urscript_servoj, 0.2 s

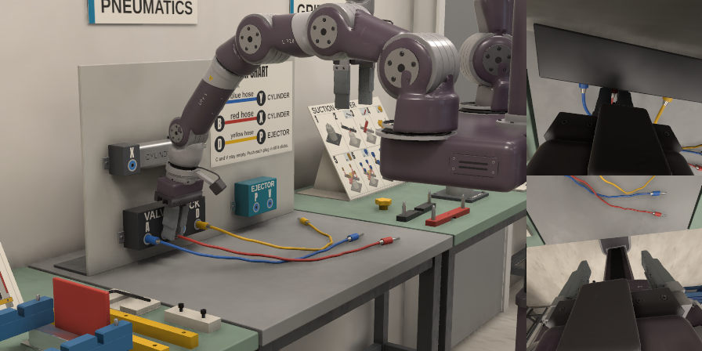R joints -34 1 5 130 0 44 34, 279 -40 347, 0 0 -100, 0 -100 0, 94. L joints -7 70 12 58 0 27 2, 614 126 67, 23 -2 -97, -8 -100 1, 14. Torso joints 856. Base. Camera -421 1400 488, 53 -83 -18, -84 -54 0
servoj([-0.5880, 0.0247, 0.0880, 2.2675, -0.0008, 0.7622, 0.5887]) # right
rq_move(0) # right
servoj([-0.1134, 1.2233, 0.2170, 1.0098, -0.0067, 0.4655, 0.0431]) # left
rq_move(216) # left
set_torso([0.856])
set_base([0.000, 0.000, 0.0000])

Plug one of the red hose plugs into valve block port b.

servoj([-0.5817, 0.0315, 0.0879, 2.2608, 0.0012, 0.7637, 0.5810]) # right
servoj([-0.1138, 1.2435, 0.2038, 0.9792, -0.0085, 0.4560, 0.0446]) # left
rq_move(255) # left
set_base([0.000, 0.000, -0.0002])
